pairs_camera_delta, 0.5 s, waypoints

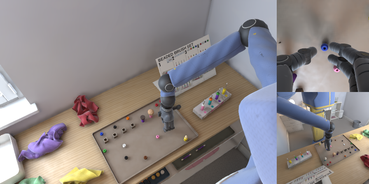R 162 192 1371, 5 60 80, 30 75 -59, 25, tips 0 -25 177, 15 23 178, -15 23 178. Base. Camera 1258, -6 -61 -79

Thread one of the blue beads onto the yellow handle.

position x=+2 y=+16 z=+21 rotation rx=+0.7 ry=-0.3 rz=+0.2 grip=-1 thumb thumb_x=+0 thumb_y=+0 thumb_z=+0 index index_x=+0 index_y=+0 index_z=+0 middle middle_x=+0 middle_y=+1 middle_z=+1 | base forward=+0 left=+0 turn_left=+0.0
